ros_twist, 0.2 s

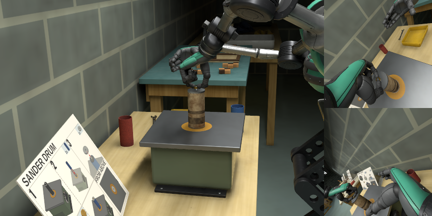R 522 -228 336, -26 95 -18, 96 27 -1, 96, tips 15 -12 123, 21 106 124, 4 106 125, -13 107 122, -28 104 102. L 456 10 290, -1 0 -100, -91 41 1, 2, tips 18 -35 106, 19 -59 109, 7 -45 63, -10 -42 56, -22 -42 51. Base. Camera 237 1272 633, 24 -92 -30, -97 -24 -4

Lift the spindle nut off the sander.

right_twist: {linear: {x: 0.000, y: 0.000, z: 0.000}, angular: {x: 0.00, y: 0.00, z: 0.00}}
right_gripper: {position: 0.096}
right_thumb: {thumb_x: 0.000, thumb_y: 0.000, thumb_z: 0.000}
right_index: {index_x: 0.000, index_y: 0.000, index_z: 0.000}
right_middle: {middle_x: 0.000, middle_y: 0.000, middle_z: 0.000}
right_ring: {ring_x: 0.000, ring_y: 0.000, ring_z: 0.000}
right_little: {little_x: 0.000, little_y: 0.000, little_z: 0.000}
left_twist: {linear: {x: -0.002, y: 0.001, z: 0.000}, angular: {x: 0.00, y: -0.02, z: 2.00}}
left_gripper: {position: 0.000}
left_thumb: {thumb_x: 0.000, thumb_y: 0.000, thumb_z: 0.000}
left_index: {index_x: 0.000, index_y: 0.000, index_z: 0.000}
left_middle: {middle_x: 0.000, middle_y: 0.000, middle_z: 0.000}
left_ring: {ring_x: 0.000, ring_y: 0.000, ring_z: 0.000}
left_little: {little_x: 0.000, little_y: 0.000, little_z: 0.000}
cmd_vel: {linear: {x: 0.000, y: 0.000}, angular: {z: 0.00}}
